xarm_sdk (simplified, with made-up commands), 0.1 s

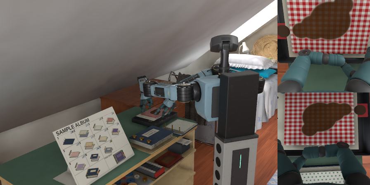R 458 221 63, 38 26 -89, 57 -82 0, 55, tips 18 -92 115, 19 -21 85, -19 38 131, -19 -38 130. L 575 299 58, -20 -14 -97, -57 82 0, 55, tips 18 92 115, 19 21 85, -19 -38 131, -19 38 131. Base. Camera -1498 936 850, 92 -25 -29, -27 -96 -3
right.set_servo_cartesian([457.6, 220.7, 62.8, 179.9, -27.4, 34.7])
right.set_gripper_position(417)
right.move_thumb(18.3, -92.4, 114.9)
right.move_index(18.6, -21.4, 85.1)
right.move_middle(-18.6, 37.9, 130.8)
right.move_ring(-18.6, -37.8, 130.3)
left.set_servo_cartesian([575.3, 299.2, 58.4, -179.8, -13.8, -145.2])
left.set_gripper_position(415)
left.move_thumb(18.2, 92.1, 114.8)
left.move_index(18.6, 21.4, 84.9)
left.move_middle(-18.6, -37.9, 131.3)
left.move_ring(-18.6, 38.2, 130.9)
base.move(0.0, 0.0, 0.0)

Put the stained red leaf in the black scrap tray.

right.set_servo_cartesian([461.9, 223.2, 49.5, 179.9, -28.1, 34.6])
right.set_gripper_position(414)
right.move_thumb(18.3, -92.3, 115.0)
right.move_index(18.6, -21.5, 84.8)
right.move_middle(-18.6, 38.0, 131.0)
right.move_ring(-18.6, -37.6, 130.5)
left.set_servo_cartesian([575.1, 298.7, 44.9, -179.9, -13.9, -145.3])
left.move_thumb(18.3, 92.2, 114.7)
left.move_index(18.6, 21.5, 84.7)
left.move_middle(-18.6, -38.4, 131.2)
left.move_ring(-18.6, 38.5, 131.0)
base.move(0.1, 0.0, 0.0)
